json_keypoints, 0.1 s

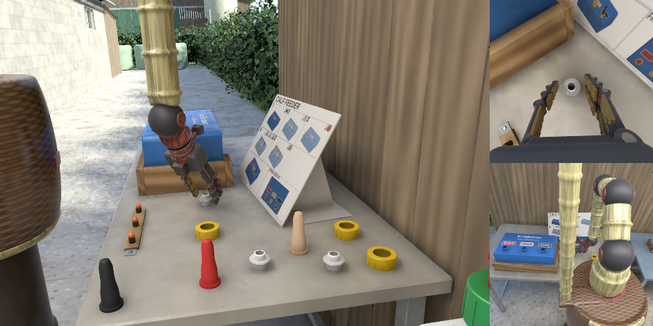R 543 90 799, 34 42 -84, 77 -64 -1, 58. Camera 381 -933 1197, 25 92 -29, 96 -27 -4
{"arm": {"points": [502.7, 40.3, 900.6, 513.4, 115.2, 799.7, 573.3, 65.7, 799.3]}}

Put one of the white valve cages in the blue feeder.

{"arm": {"points": [501.8, 40.0, 897.0, 512.7, 114.6, 795.9, 572.6, 65.1, 795.7]}}
